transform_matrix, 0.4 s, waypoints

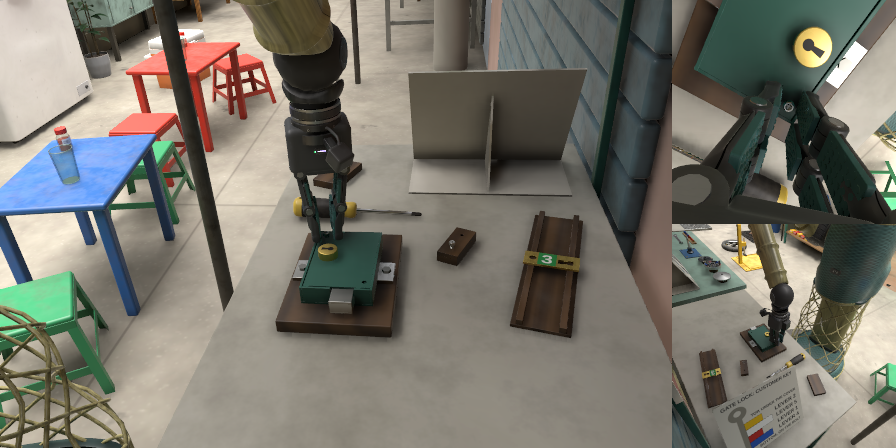R 659 -5 862, -1 0 -100, -100 -2 1, 16. Camera 638 -699 1276, 4 85 -52, 99 -10 -8
matrix: 0.018 -1.000 -0.010 0.659 -1.000 -0.018 -0.002 -0.005 0.002 0.010 -1.000 0.862; gripper: 0.016

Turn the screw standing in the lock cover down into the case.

matrix: 0.775 -0.632 -0.010 0.652 -0.632 -0.775 -0.002 -0.010 -0.007 0.008 -1.000 0.862
